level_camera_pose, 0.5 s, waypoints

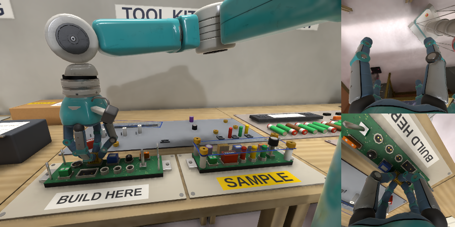R -163 170 263, -2 100 1, -99 -1 -12, 16, tips 0 -14 121, 9 0 119, 0 15 121, -10 0 121. L -446 -90 -215, 0 100 0, 70 0 72, 126, tips 0 73 123, 73 0 123, 0 -73 123, -73 0 123. Base. Head -46 17. Camera 1059, 0 29 96, 100 0 0
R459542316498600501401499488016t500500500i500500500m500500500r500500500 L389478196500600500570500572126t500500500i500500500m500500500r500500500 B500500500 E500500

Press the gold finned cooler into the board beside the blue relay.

R460543316498600501401498488001t500515490i481500486m500478485r521500485 L388478197500600500570500572126
